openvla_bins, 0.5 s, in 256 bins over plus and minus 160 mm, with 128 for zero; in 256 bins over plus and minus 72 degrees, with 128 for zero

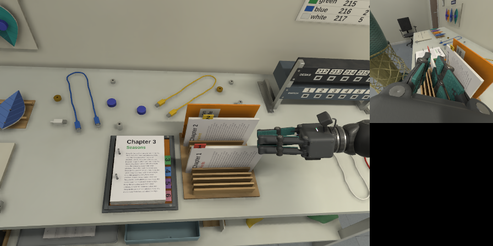R 201 47 639, -98 5 21, 16 -47 87, 15. Camera 1522, 11 -59 -80

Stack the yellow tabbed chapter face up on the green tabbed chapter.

173 77 176 153 131 102 34
